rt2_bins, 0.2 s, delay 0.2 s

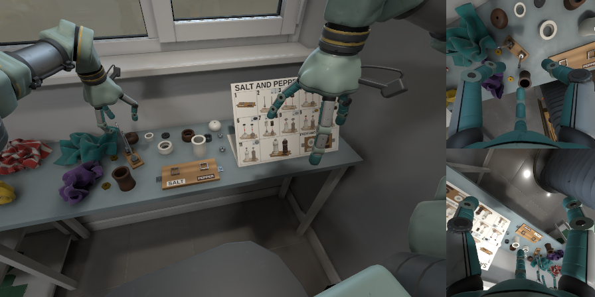R 337 -303 333, 0 0 -100, 0 100 0, 142, tips 0 -82 147, 71 41 147, -71 41 147. L 698 91 206, 15 -3 -99, 0 -100 3, 65, tips 0 48 147, 32 -19 147, -32 -18 147. Base. Head -21 44. Camera 103 -31 585, 67 -26 -70, -36 -93 0

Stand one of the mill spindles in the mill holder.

0 128 128 128 128 128 128 0 128 128 128 128 128 128 128 128 128 128 128 128 128 128 128 180 128 126 128 126 129 128 130 129 128 128 128 128 128 128
